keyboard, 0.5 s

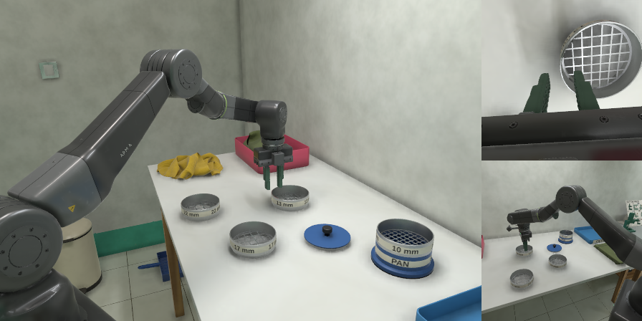R 82 441 1025, 0 100 0, 95 0 33, 30. Base. Camera 520, -2 33 94, 100 5 0

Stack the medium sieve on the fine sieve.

> f39
